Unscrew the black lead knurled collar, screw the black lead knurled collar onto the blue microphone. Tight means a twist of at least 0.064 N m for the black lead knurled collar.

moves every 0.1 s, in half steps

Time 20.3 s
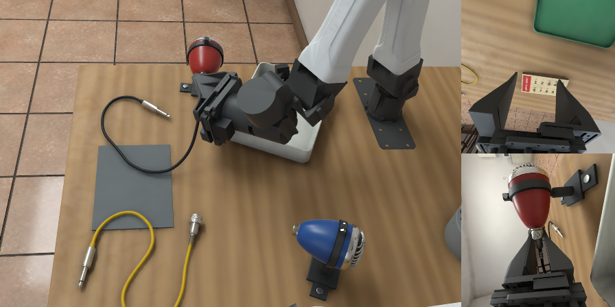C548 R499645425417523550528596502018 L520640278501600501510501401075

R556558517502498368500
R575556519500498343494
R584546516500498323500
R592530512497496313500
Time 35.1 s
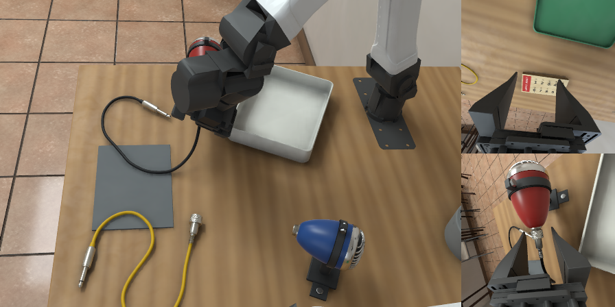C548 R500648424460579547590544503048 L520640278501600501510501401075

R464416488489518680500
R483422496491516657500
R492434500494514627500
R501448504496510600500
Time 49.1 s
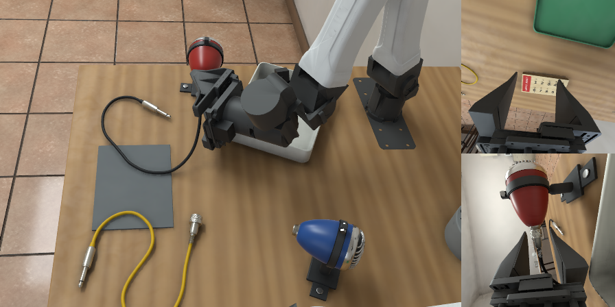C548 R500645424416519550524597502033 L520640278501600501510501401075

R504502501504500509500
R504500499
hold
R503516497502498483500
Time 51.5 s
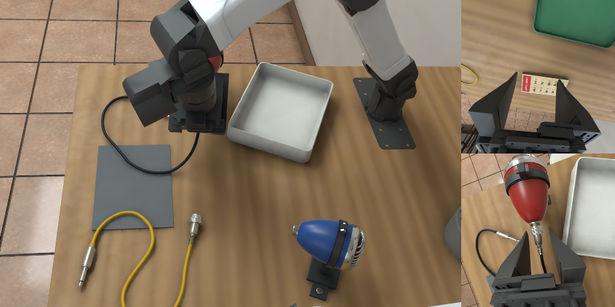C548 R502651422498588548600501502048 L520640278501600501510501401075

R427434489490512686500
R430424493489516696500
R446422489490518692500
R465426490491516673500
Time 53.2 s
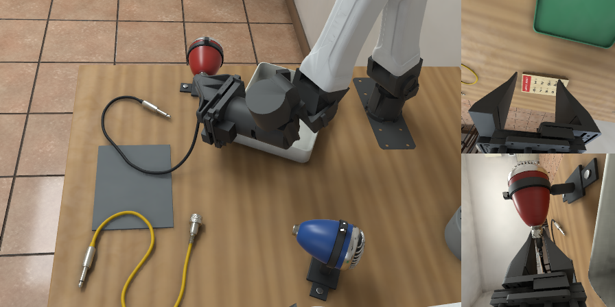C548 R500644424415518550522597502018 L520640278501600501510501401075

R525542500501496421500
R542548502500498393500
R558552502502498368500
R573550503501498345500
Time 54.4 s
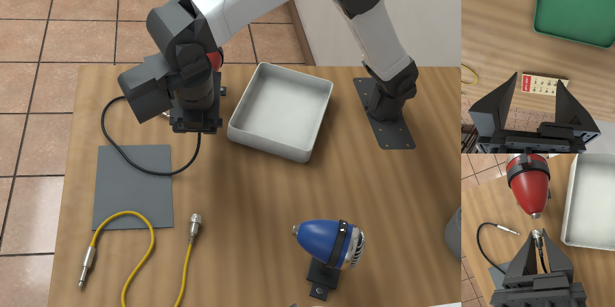C548 R501650419506590544600492502018 L520640278501600501510501401075

R512502483501500489500
hold
R505504488
hold
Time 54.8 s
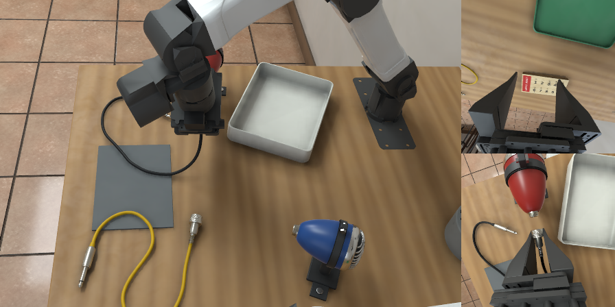C548 R502649418508589544599490502018 L520640278501600501510501401075

R502504491500502498500
R510506465488518503500
R521510425474540511500
R518506382450564523500
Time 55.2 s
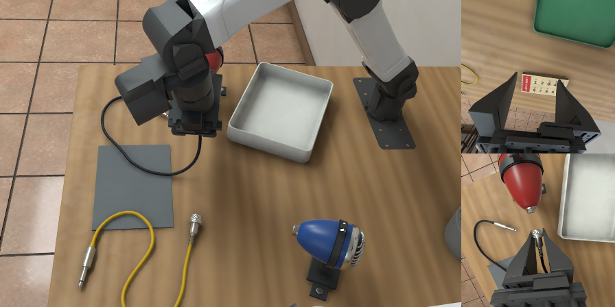C548 R502649414507592539600494496018 L520640278501600501510501401075

R512500347426586533500
R508500341413598532500
R504496351406604527500
R504482359400602521500
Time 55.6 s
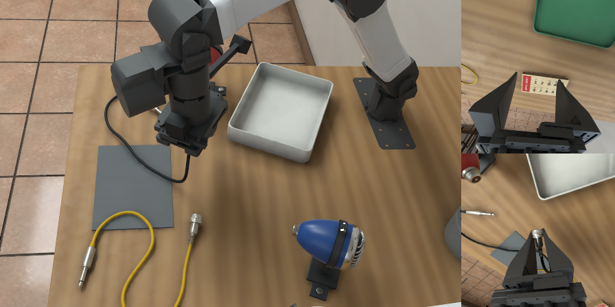C548 R504651398505599510593499463018 L520640278501600501510501401075

R508470366398598511500
R510464372395592499500
R510458372390584490500
R513452369388574478500
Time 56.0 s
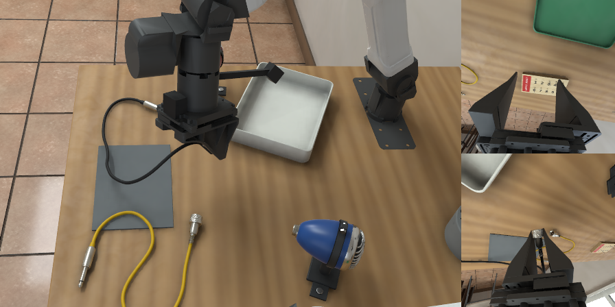C548 R508649383497592462566473430018 L520640278501600501510501401075

R517444370383564469500
R522434373383552459500
R528428380382538449500
R542428385386522440500
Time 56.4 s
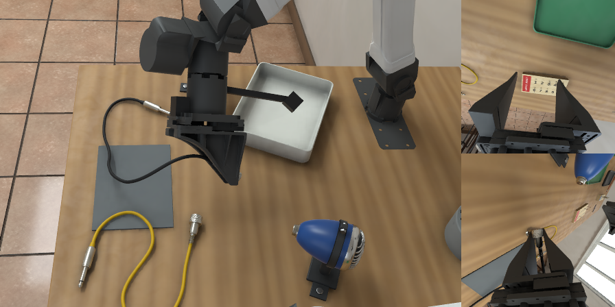C548 R514647368498566425537431438018 L520640278501600501510501401075

R557434387392506430500
R579444396408490428500
R596462406425478430500
R593484428452476448500
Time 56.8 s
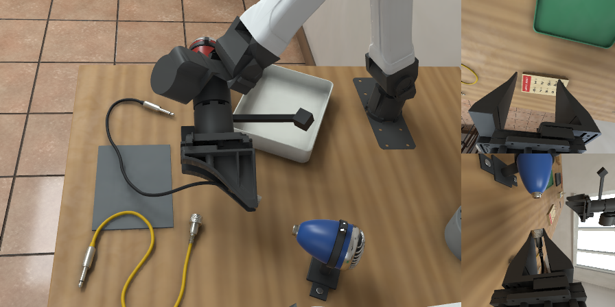C548 R522644356510534406512406467018 L520640278501600501510501401075

R571494454476486471500
R534492477491494490500
R506486490495500503500
hold
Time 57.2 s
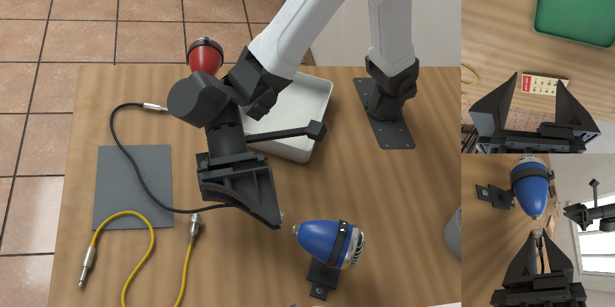C548 R531645351520524405501403475018 L520640278501600501510501401075

hold
hold
R501496489500502502500
R505498480502504501500
R506498476
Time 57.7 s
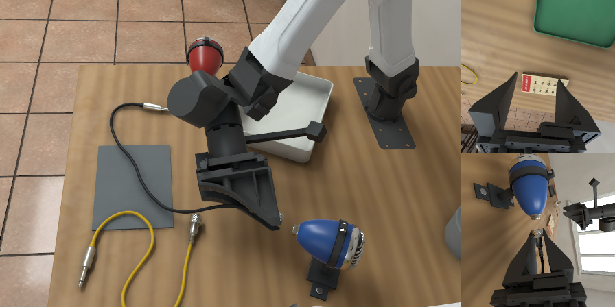C548 R531645350519525405502403475018 L520640278501600501510501401075

R510498475503502503500
R510498481
hold
R502496491
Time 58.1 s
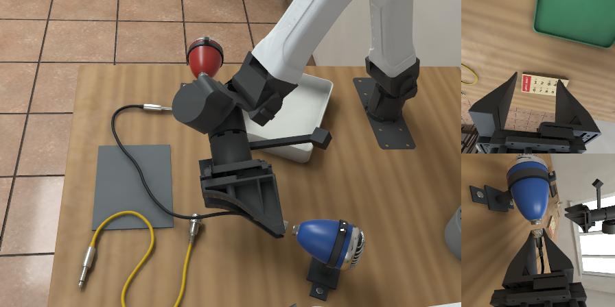C548 R532646347519526405502404474018 L520640278501600501510501401075

R502496493499500502500
R503496495
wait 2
R512496499500496498500
R519498502499492496500
R521498501
hold
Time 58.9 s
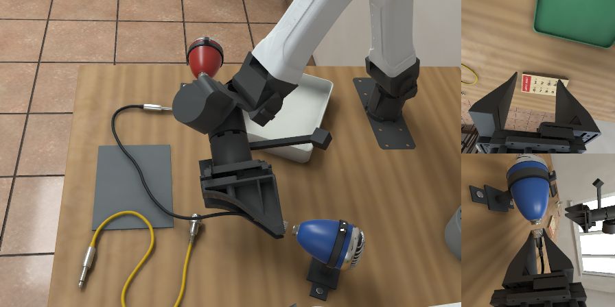C548 R532646347519526405502404474018 L520640278501600501510501401075

R521498501499492496500
hold
R516498500
R514496499
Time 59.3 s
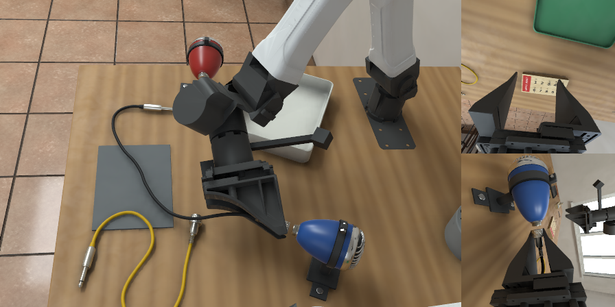C548 R533646347520526406501404473018 L520640278501600501510501401075

hold
hold
R516496498498492499500
R518494498
R520494499498490499500
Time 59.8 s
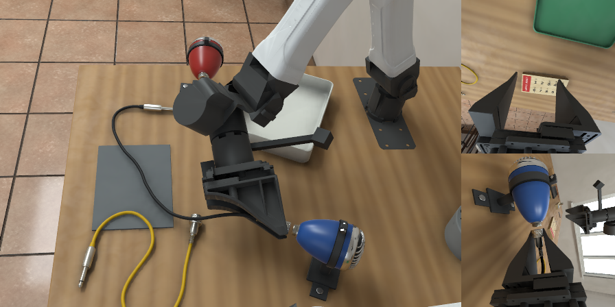C548 R533646347521526406501404473018 L520640278501600501510501401075

R520494499497490497500
R520494499
R518494498
R518494498498492499500
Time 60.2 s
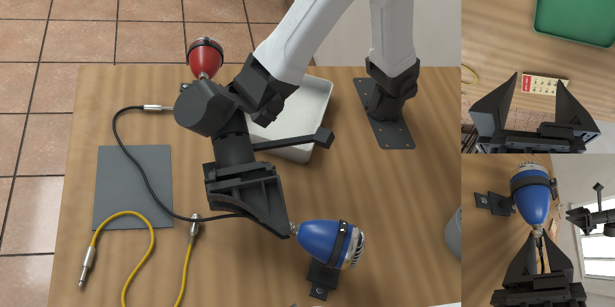C548 R534645347522525406501403474018 L520640278501600501510501401075

R518498498
R518498500500492498500
R518498500
R520498499500492498500
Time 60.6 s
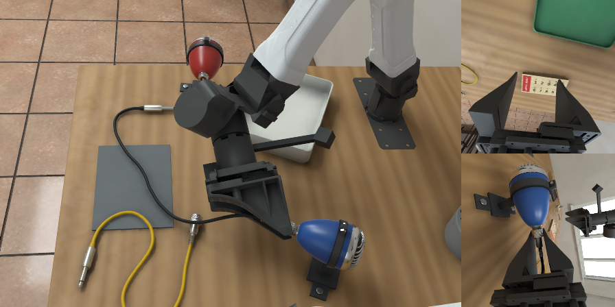C548 R535645347523525406501403474018 L520640278501600501510501401075

hold
R522498497
hold
R522498497499490496500
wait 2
R529512499516498490500
R534524506536506481500
R541528515562506474500
R546532526587502468500
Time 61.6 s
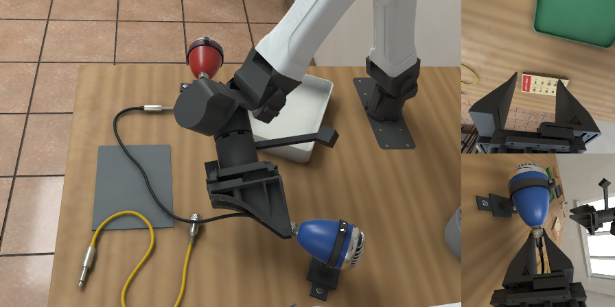C548 R535645347521534408497407464018 L520640278501600501510501401075

R550536537609496459500
R557538548626494450500
R559530555635496444500
R560520559638498441500
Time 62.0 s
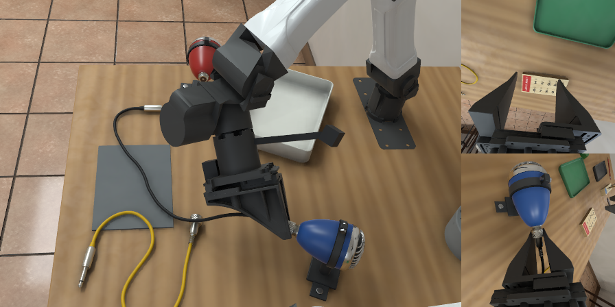C548 R535647347527569433484434426018 L520640278501600501510501401075

R555508556635498444500
R549500550626498450500
R537498532598498461500
R523498517566498474500
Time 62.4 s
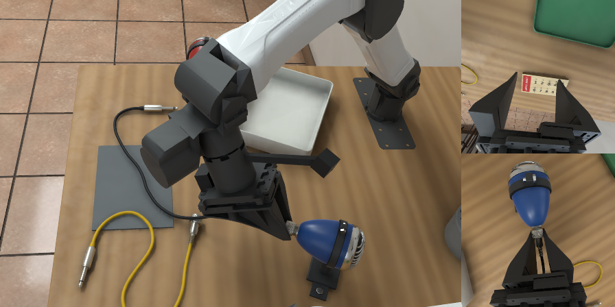C548 R535649349538587468476476406018 L520640278501600501510501401075

R510498514535496485500
R497496513512494491500
R487496514503494495500
R479496514498496499500
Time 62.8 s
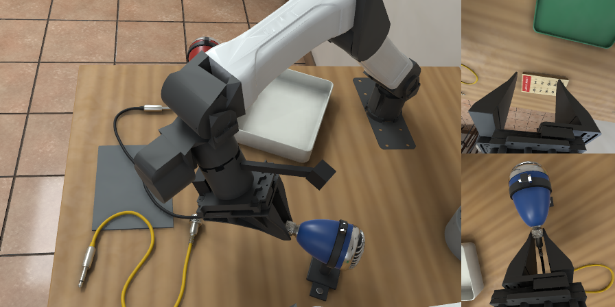C548 R535649350543588479476489404018 L520640278501600501510501401075

R480496509
hold
hold
R482496509501502498530
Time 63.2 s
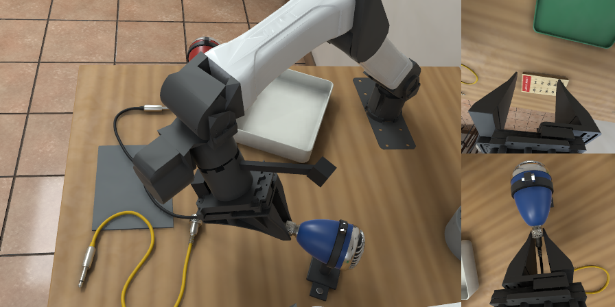C548 R535649350543588479479487403019 L520640278501600501510501401075

hold
R488496511
hold
R508504508502500493500
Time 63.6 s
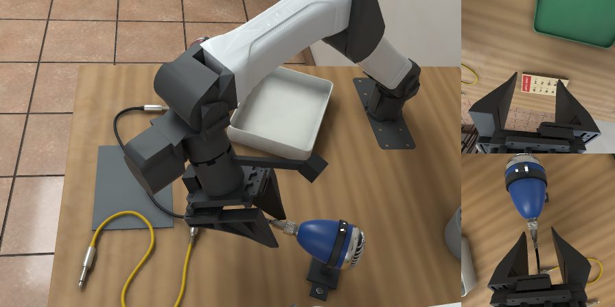C548 R531648349540588476477484404048 L520640278501600501510501401075

R497500478465504509500
R486492450422506527500
R480472443380500546500
R465438441346492567500
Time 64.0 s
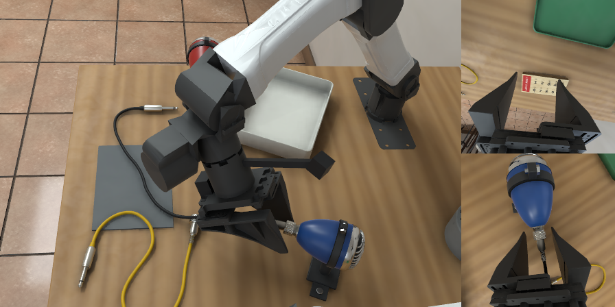C548 R535652349539584463474471408048 L520640278501600501510501401075

R460414446335488574500
R465408459343486572500
R482416476361484563500
R495426489380484554500
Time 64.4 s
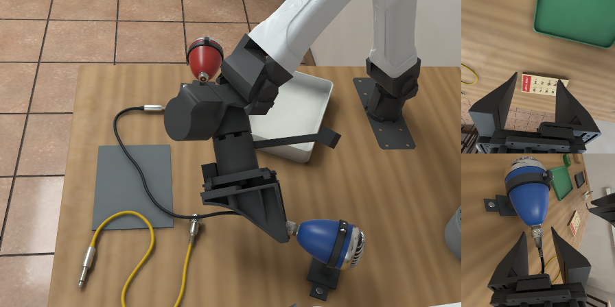C548 R533648346520548414490414450048 L520640278501600501510501401075

R505440497401486543500
R509454504419490532500
R509470504445492520500
R505494505469496508466
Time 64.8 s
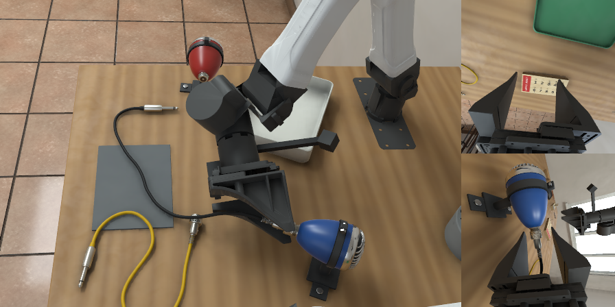C548 R535645347518519404502402481046 L520640278501600501510501401075

R503506505485498499500
hold
hold
R501506504501500496500
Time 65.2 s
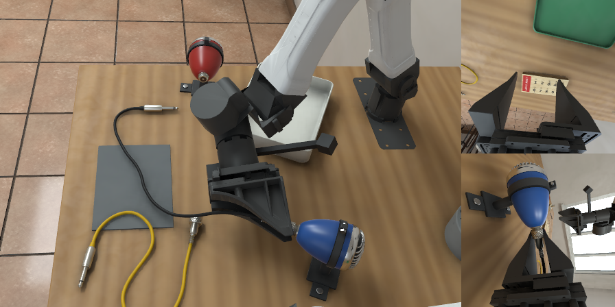C548 R535645347518516403503401484018 L520640278501600501510501401075

R503516503518500489494
R508528506541502484500
R516536515568502473500
R523542527590504465500
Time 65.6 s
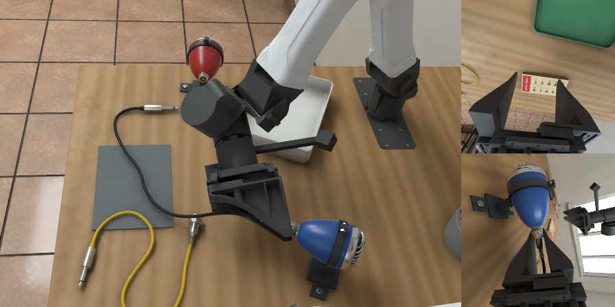C548 R535645347521526406498404473018 L520640278501600501510501401075

R529548540614504460500
R536550553629504454500
R541542564644502450500
R543530574651500446500
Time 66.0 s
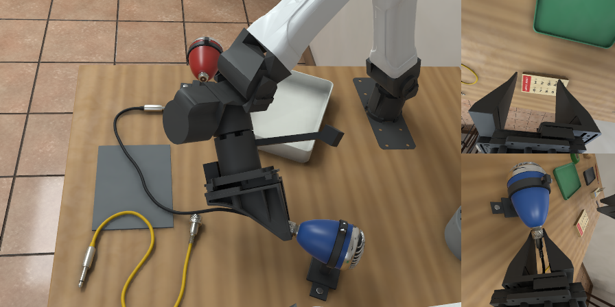C548 R535647347526564427484429432018 L520640278501600501510501401075

R541518572649500445500
R534506564640502449500
R520504540606504463500
R504502517568502477500
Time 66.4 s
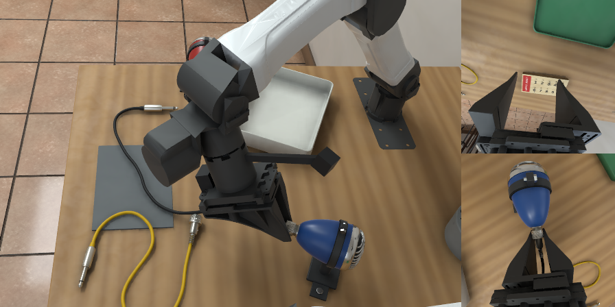C548 R535649349539587469475477406018 L520640278501600501510501401075

R500502510
R499500506521502493500
hold
hold
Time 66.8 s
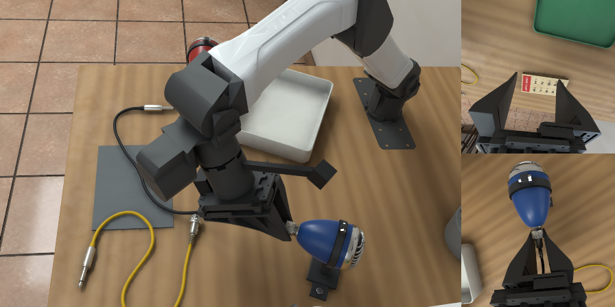C548 R535649349542588478474488404018 L520640278501600501510501401075

hold
R475490475459498518530
R457476451415496538500
R453460444371490554500
R455434443342488568500
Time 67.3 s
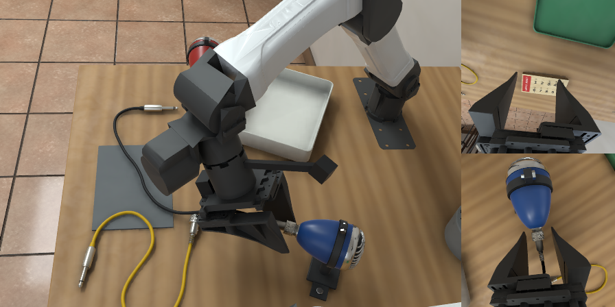C548 R535651349538585463474471408048 L520640278501600501510501401075

R457416451334486572500
R470412462342486570500
R485418473361484561500
R498426484380484554500
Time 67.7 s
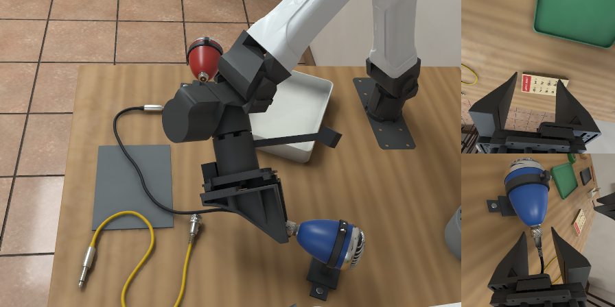C548 R533648347521557421486421440048 L520640278501600501510501401075

R505438495401486543500
R509452504420488534500
R508470506445492520500
R508498506473496507466
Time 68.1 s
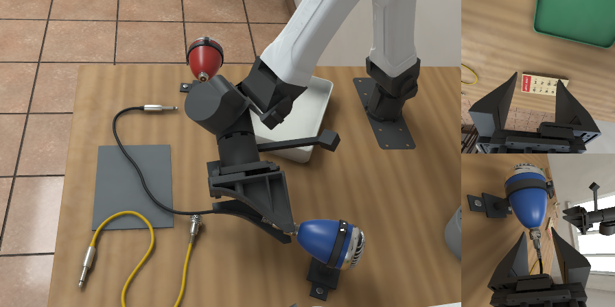C548 R534645347518524404501403476048 L520640278501600501510501401075

R507518504502500493500
R507526504528502487500
R515532513554500476500
R523542525583502467500
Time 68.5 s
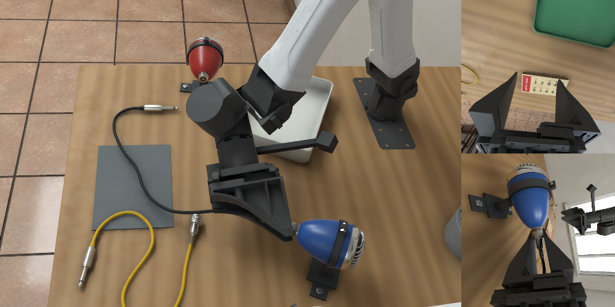C548 R535645347520522404500402478018 L520640278501600501510501401075

R530548538609502459494
R537552551628502452500
R543544564646502448500
R545532573655500445500
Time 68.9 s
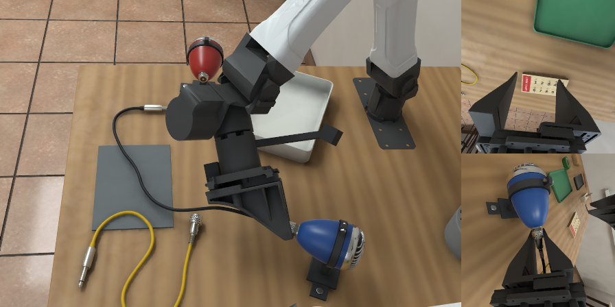C548 R535647347525556421486422440018 L520640278501600501510501401075

R542518572655500443500
R534506564646502448500
R520504538610502462500
R500500508563502480530
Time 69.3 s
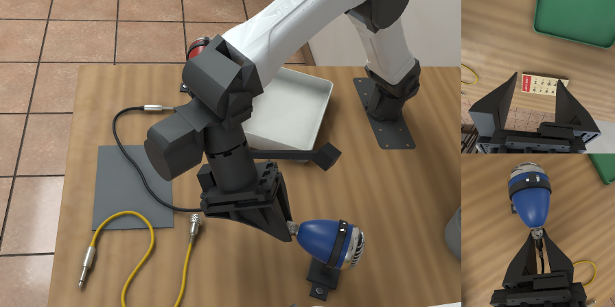C548 R535649348538585465476472407018 L520640278501600501510501401075

R476490479493500506500
R456478453430496532500
R451462444381492550500
R453446444349488564500
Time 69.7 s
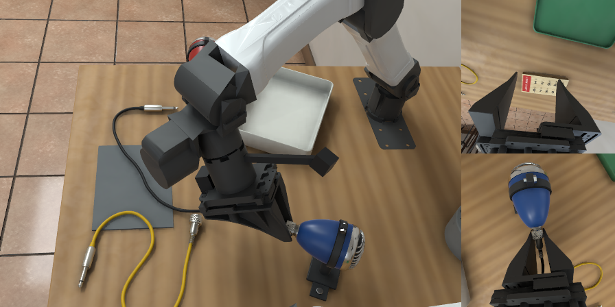C548 R534649348538586466475474407018 L520640278501600501510501401075

R461436452342488568500
R472424464347486567500
R484418477361486563500
R495418487378486555500
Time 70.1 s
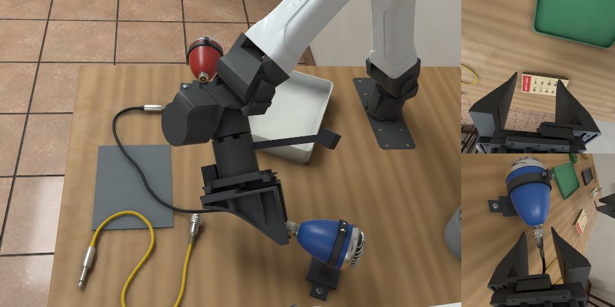C548 R533648347521553418488418444048 L520640278501600501510501401075

R503432495398486546500
R507450504420488534500
R510472506445492520500
R508498506473496507466
